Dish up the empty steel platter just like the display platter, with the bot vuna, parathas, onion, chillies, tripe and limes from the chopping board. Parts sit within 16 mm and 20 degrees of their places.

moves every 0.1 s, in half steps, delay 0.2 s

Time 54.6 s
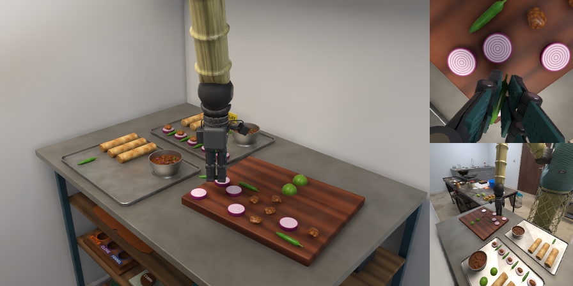C526 R502637487500600500491500400011e486469440

R404498547501474502500e446494554
R404500547501474502500e446496552
R405500549500474500500e447498550
R405500549500474500500
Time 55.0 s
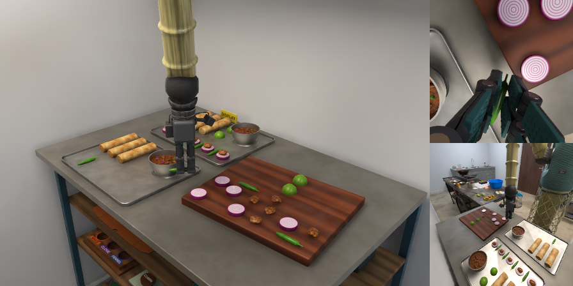C526 R480637498500600500512500401011e474467453

R405498549501474502500
R404498547501474502500
R406498547500474500500
R405500549500474500500e447504537
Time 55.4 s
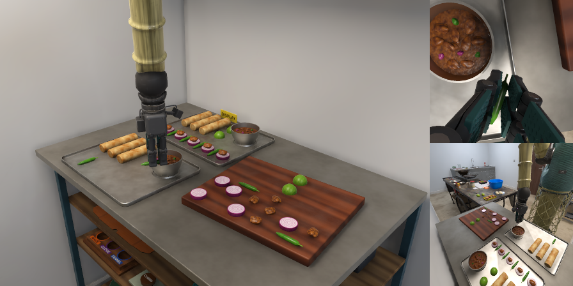C526 R459637509500600500531500405011e461467464

R405500549500472500500e452510533
R406502547501474502500e450512534
R406508547501474502500e449518536
R408518546500476500500e450526540
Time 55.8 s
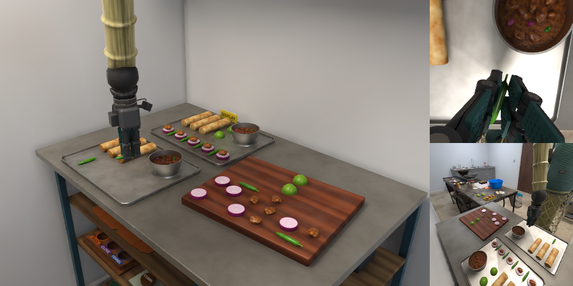C526 R438637519501600500550499414011e449468473

R420534540500480500500e457538540
R439546531503484501500
R466548518503488501500
R486538509
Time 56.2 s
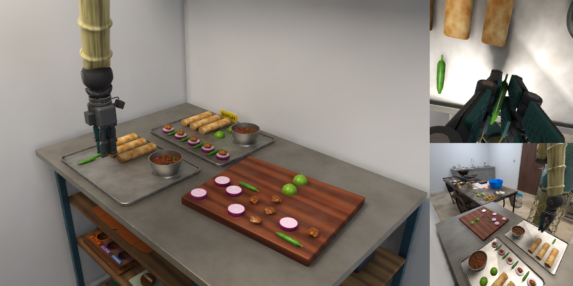C526 R418641529500600499565499424011e437474482

R496522501500498500500
hold
hold
R499500498
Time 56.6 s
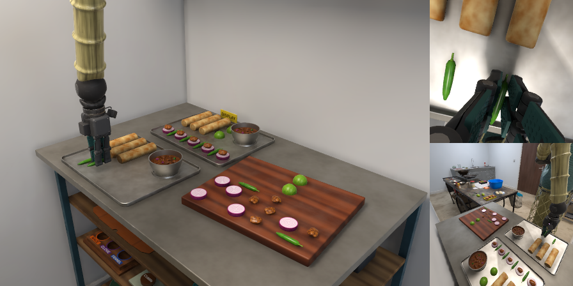C526 R413649532500600500569500428011e433482487

hold
hold
R502500499
hold
hold
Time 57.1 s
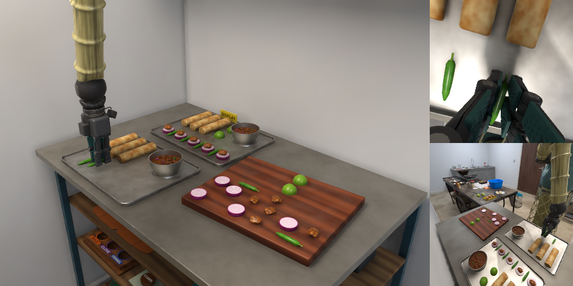C526 R413649532500600500569500428011e433482487

hold
R500514500
R501528502
R501528502
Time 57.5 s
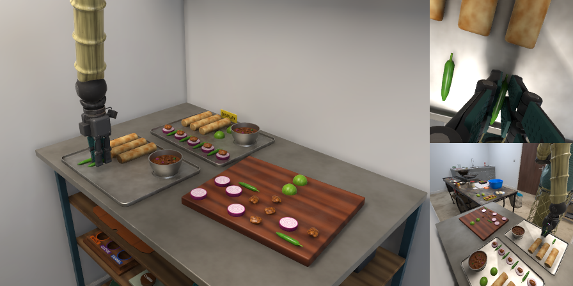C526 R414650532500600500569500428011e433482487

R501520502500500500508
hold
hold
hold
